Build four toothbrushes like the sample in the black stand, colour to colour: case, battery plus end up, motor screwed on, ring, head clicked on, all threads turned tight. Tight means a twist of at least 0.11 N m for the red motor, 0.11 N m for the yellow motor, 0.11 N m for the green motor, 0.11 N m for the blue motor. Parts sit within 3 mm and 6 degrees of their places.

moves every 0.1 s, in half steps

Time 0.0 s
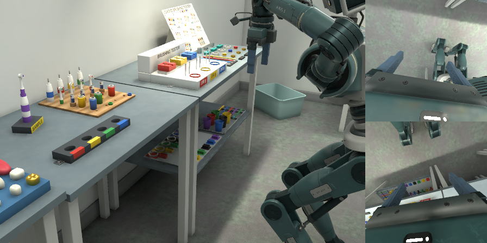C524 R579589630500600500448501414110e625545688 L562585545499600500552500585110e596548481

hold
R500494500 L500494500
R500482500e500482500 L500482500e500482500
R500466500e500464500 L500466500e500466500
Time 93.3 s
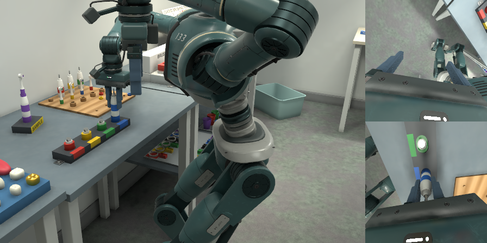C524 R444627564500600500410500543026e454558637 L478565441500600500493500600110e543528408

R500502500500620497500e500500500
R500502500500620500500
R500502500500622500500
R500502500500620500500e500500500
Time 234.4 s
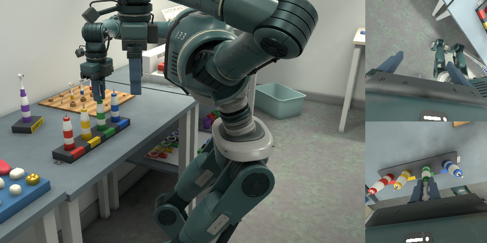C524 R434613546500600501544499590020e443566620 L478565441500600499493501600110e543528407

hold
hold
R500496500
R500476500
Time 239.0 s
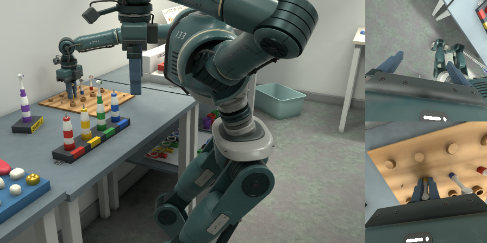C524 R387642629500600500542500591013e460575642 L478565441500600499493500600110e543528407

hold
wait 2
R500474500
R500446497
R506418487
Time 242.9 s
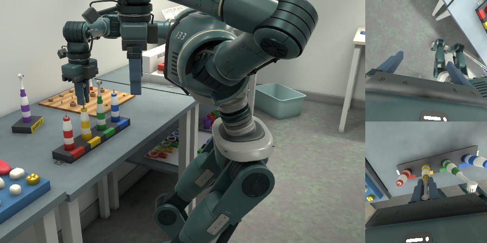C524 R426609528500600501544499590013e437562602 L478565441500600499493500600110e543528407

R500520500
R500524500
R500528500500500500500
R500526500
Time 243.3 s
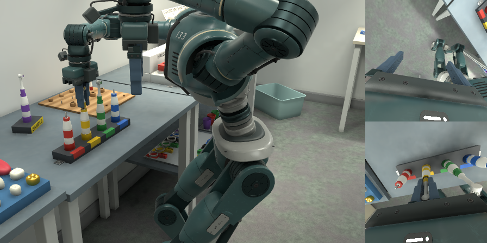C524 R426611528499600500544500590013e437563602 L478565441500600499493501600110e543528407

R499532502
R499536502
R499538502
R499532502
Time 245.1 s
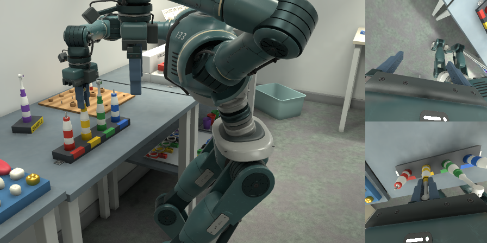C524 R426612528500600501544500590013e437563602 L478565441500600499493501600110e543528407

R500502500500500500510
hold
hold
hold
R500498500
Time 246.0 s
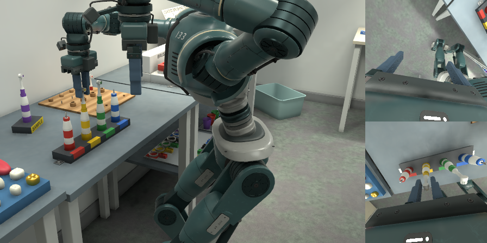C524 R426601529499600500544500590023e437559601 L478565441500600499493500600110e543528407

R493436528
R484464554e515470548
R477484582e525472574
R473492599e530488584
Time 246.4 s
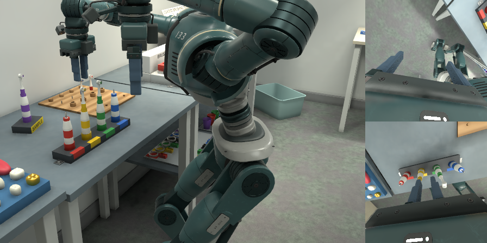C524 R422593542499600500544500590023e440552611 L478565441500600500493500600110e543528407

R471498608e535506587
R469500608500498500500
R469502608
R470502610500500500505
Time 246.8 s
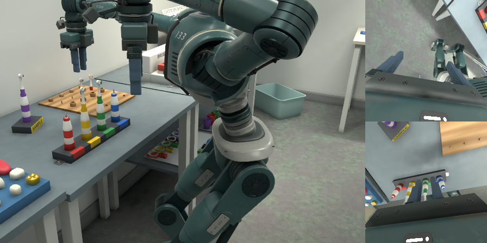C524 R416593565500600500543500590023e448554628 L478565441500600500493500600110e543528407

R470504610
R469504608
R470506607
R470508607
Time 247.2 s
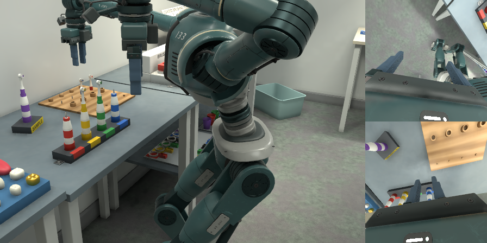C524 R409594589500600500544501590028e458557641 L478565441500600500493500600110e543528407

R469512608
R470514607501498498500
R470518607e533502526
R471522605
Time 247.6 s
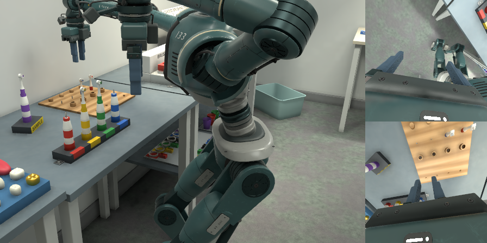C524 R403598612501600499543500590028e465559648 L478565441500600500493500600110e543528407

R471526605
R471534603502500501500
R472544598
R475556591
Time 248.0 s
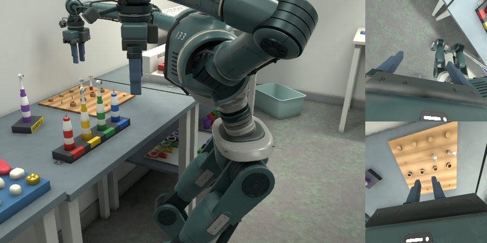C524 R397606634500600500543500590028e469561650 L478565441500600500493500600110e543528407

R479572573
R484582554
R490570528
R495550509
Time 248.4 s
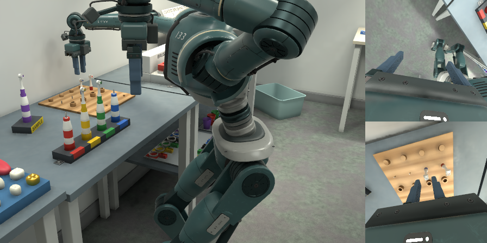C524 R394620643500600500543500590028e469566651 L478565441500600499493501600110e543528407

R500526500
hold
hold
hold
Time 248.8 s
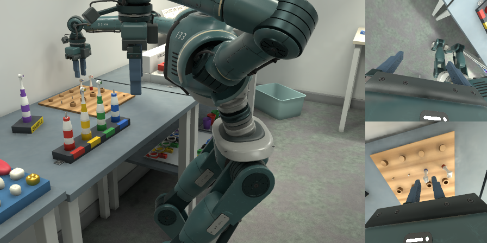C524 R394623643500600500543500590028e469567651 L478565441500600499493500600110e543528407

R498524499
R500550500
R500570500
R500576500
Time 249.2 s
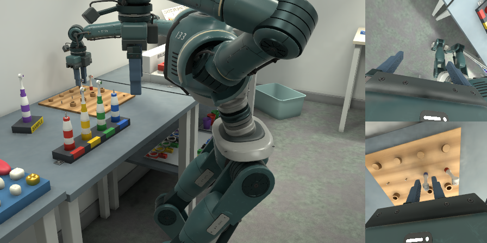C524 R394634643500600500543500590028e468570650 L478565441500600499493501600110e543528407

R500564500
R500542500
R500520500
hold
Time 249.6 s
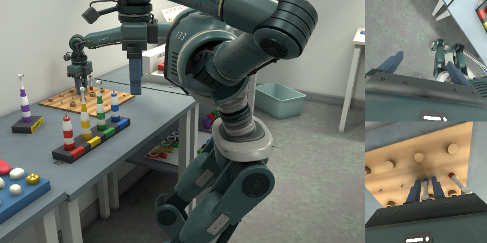C524 R394642643500600500543500590028e468573649 L478565441500600499493500600110e543528407

hold
R500500500500500500472
hold
hold
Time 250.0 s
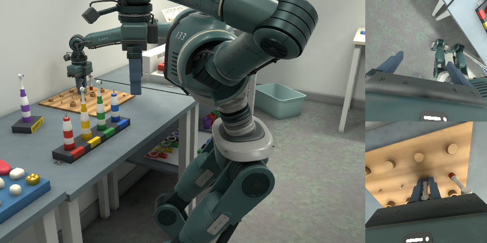C524 R394642643500600500543500590014e468573649 L478565441500600499493501600110e543528407

hold
hold
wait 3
R500474500
R500446497
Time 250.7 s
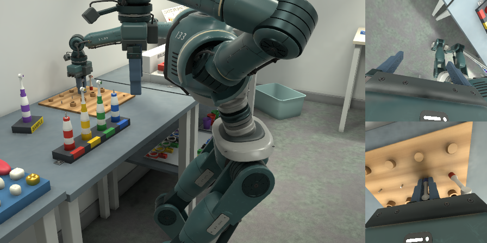C524 R394642643500600500543500590013e468573649 L478565441500600499493501600110e543528407

R506418489e510466510
R515402479
R526402462
R536412447
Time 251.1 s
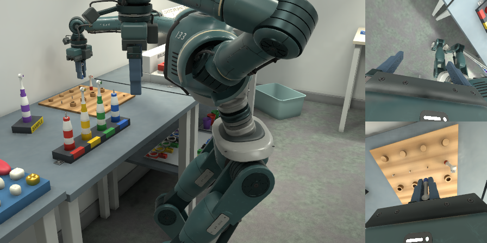C524 R397621639500600500543500590013e471566652 L478565441500600499493501600110e543528407

R543426432
R549440421
R553454412
R556464409
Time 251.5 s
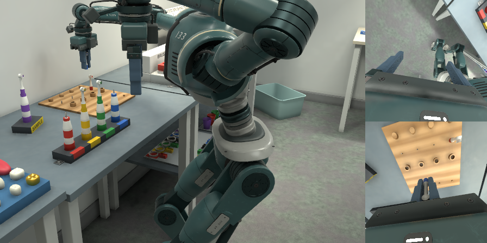C524 R407608622500600501543500590013e475563654 L478565441500600499493501600110e543528407

R557472407
R560478404
R559486401e485488490
R559490401498502499500
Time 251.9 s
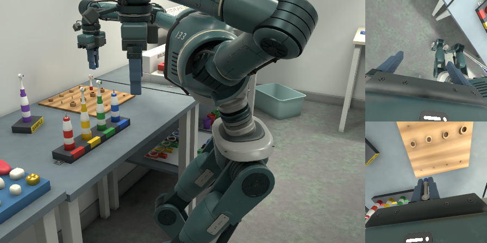C524 R420603602500600501543500590013e473561653 L478565441500600499493501600110e543528407

R559494401
R559498401
R559500401
R558502403
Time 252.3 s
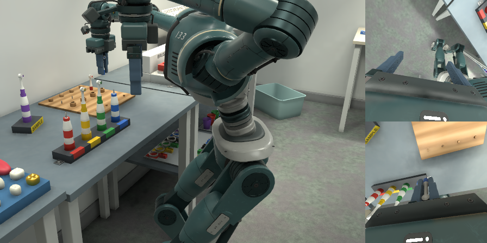C524 R433602582500600501544499590013e465559648 L478565441500600499493501600110e543528407

R557504407e448488453
R550510419e452488451
R533518447
R516524474
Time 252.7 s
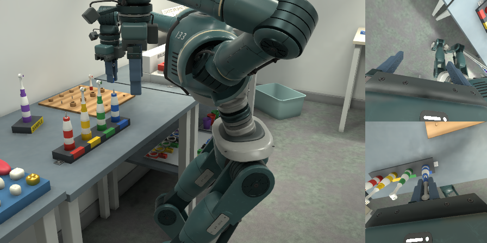C524 R443604565500600501544499590013e455558638 L478565441500600499493501600110e543528407

R503518493
hold
R500502500
hold
hold
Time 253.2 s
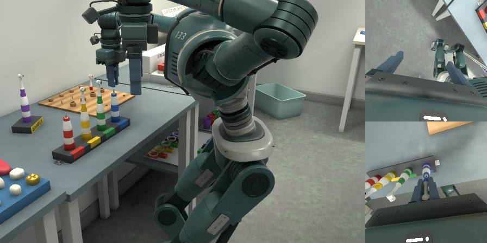C524 R443606564500600500544500590013e455559638 L478565441500600499493500600110e543528407

hold
R500506500
R502512501
R502514501
R500512500
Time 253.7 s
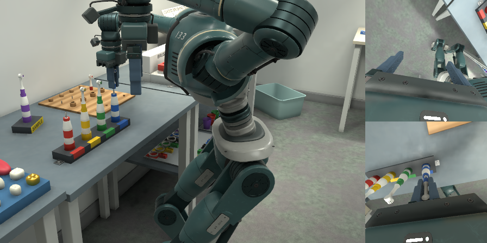C524 R444608564500600500544500590013e455560638 L478565441500600499493500600110e543528407

R500508500
R500504500
hold
hold
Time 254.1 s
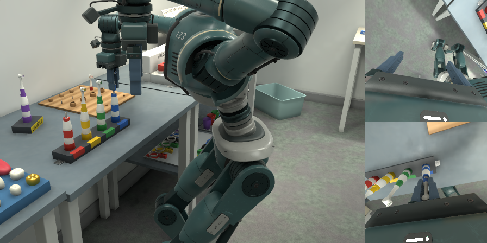C524 R444609564500600500544500590013e455560638 L478565441500600499493500600110e543528407

R500510500
R500520500
R500522500
R500524500
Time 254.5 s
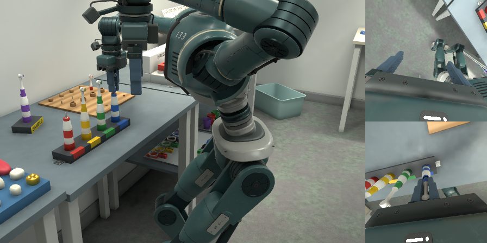C524 R444611564500600500544500590013e455561638 L478565441500600499493500600110e543528407

R500526500
R500530500
R499532502
R502532501
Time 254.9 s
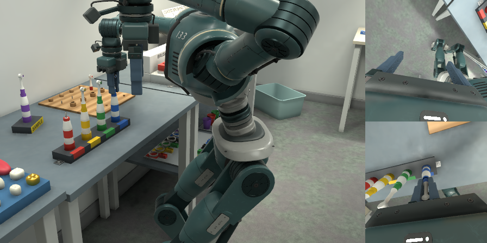C524 R444613564499600500544500590013e455562638 L478565441499600500493500600110e543528407

hold
hold
R499522502
R502512501
R502504501
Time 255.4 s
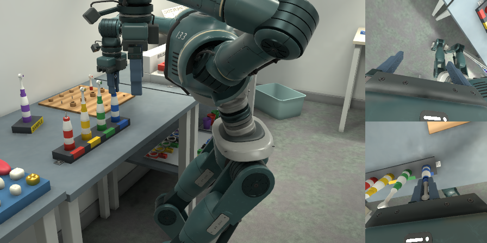C524 R444613564500600500544500590013e455562638 L478565441500600500493500600110e543528407

R500498500
R500494500
R500492500
R500494500
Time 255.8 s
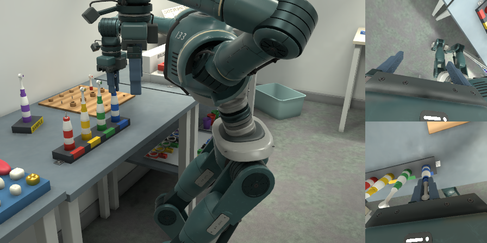C524 R444612564500600500544500590013e455562638 L478565441500600499493501600110e543528407

hold
hold
R500504500
R500506500
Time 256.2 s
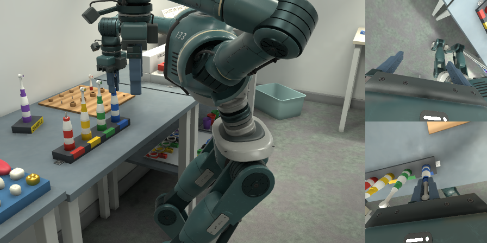C524 R444612564500600500544500590013e455562638 L478565441500600499493501600110e543528407

R500506500
R500502500500500500510
hold
hold
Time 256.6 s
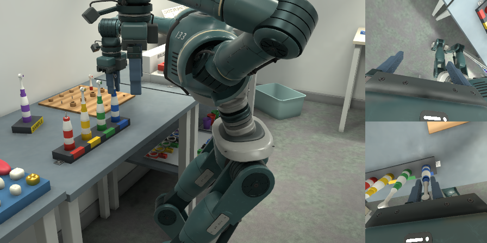C524 R444613564500600500544500590023e455562638 L478565441500600499493501600110e543528407

hold
R500498500
R500476500
R500452500
R500428500
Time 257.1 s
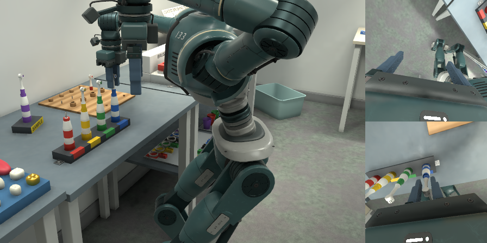C524 R444606564500600500544500590023e455560638 L478565441500600499493500600110e543528407

R499418504
R492436522e516468513
R481462546
R466482573
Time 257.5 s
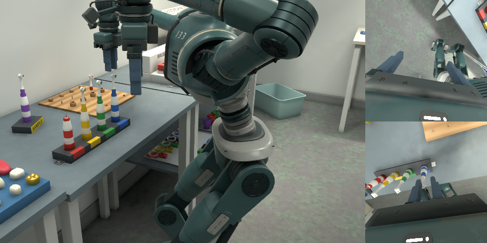C524 R441593571500600500544500590023e458554641 L478565441500600500493500600110e543528407

R458492592
R455500600
R454502602502500501505
R455502600
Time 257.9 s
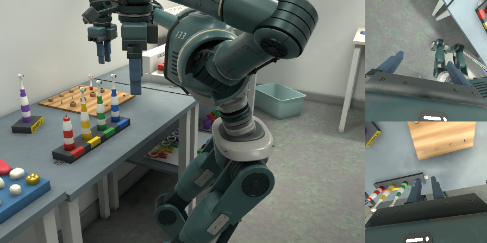C524 R431593592500600500544500590028e470558651 L478565441500600500493500600110e543528407

R454502602
R452504600
R453508599
R455512600500498500500
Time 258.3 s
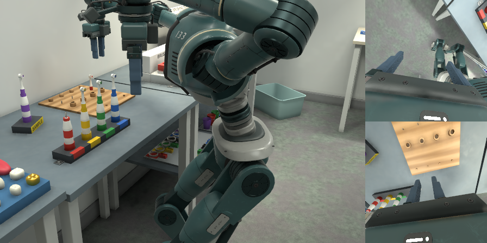C524 R421594614500600500543500590028e478560656 L478565441500600500493500600110e543528407

R455514600
R455518597
R454522594e504498501
R454528594
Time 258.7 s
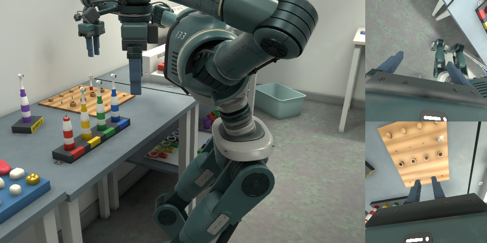C524 R412598635501600499543500590028e481561657 L478565441500600500493500600110e543528407

R454534594
R458550587
R461560579
R468574562
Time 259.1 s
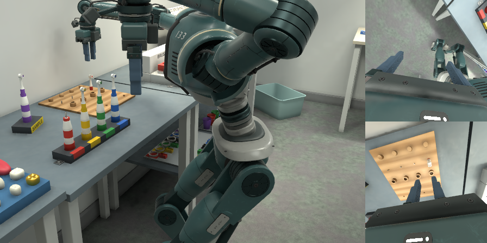C524 R403609653501600499543501590028e478563656 L478565441500600499493500600110e543528407

R478582544
R487572523
R492550507
R498526499
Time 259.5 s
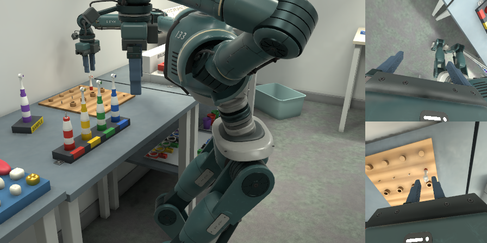C524 R401622658500600500543500590028e476567655 L478565441500600499493500600110e543528407

hold
hold
hold
R498524499
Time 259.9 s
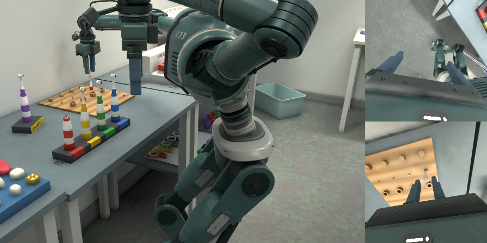C524 R401623658500600500543500590028e476567655 L478565441500600499493500600110e543528407

R498550499
R500572500
R499576502
R500562500
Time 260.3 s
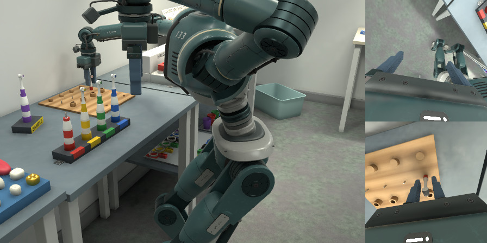C524 R401638658500600500543500590028e475571654 L478565441500600499493501600110e543528407

R498542499
R500520500
hold
hold
R500500500501500498472
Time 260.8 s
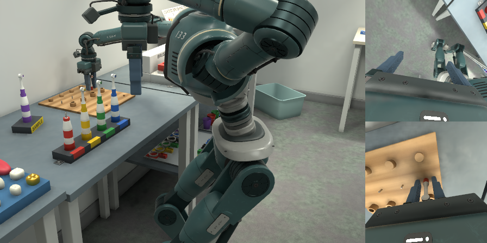C524 R401642658500600500543500590028e474573654 L478565441500600499493500600110e543528407

hold
R500500500
hold
hold
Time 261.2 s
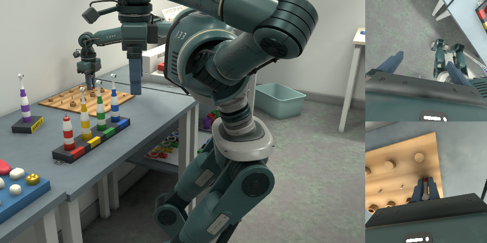C524 R401642658501600500543500590013e474573653 L478565441500600499493500600110e543528407

hold
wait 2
R500476500
R500450497
R501424486
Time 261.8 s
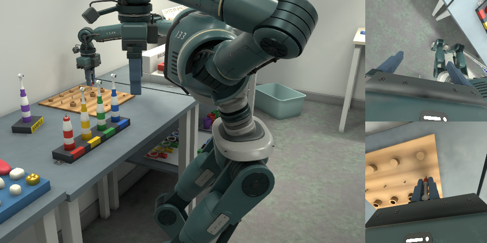C524 R401637658501600500543500590013e475571654 L478565441500600499493501600110e543528407

R504412470
R506414448e508470506
R508424429
R510436415
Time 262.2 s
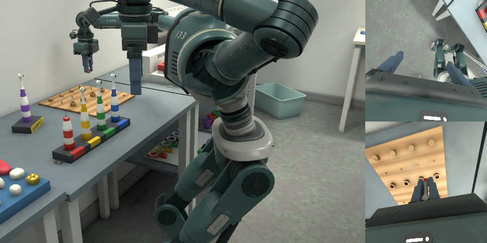C524 R402617645500600501543499590013e477565655 L478565441500600499493501600110e543528407

R509448407
R508458401
R509466399
R512472396499500502500
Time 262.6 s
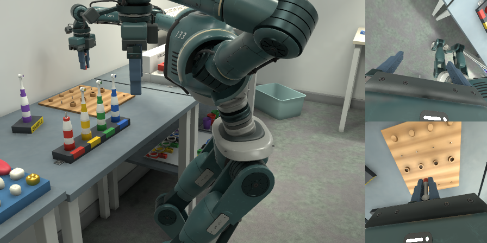C524 R405609624500600501543499590013e473564653 L478565441500600499493501600110e543528407

R512476396
R510480395e463488475 Le500502500
R510482392e460484470
R512484394
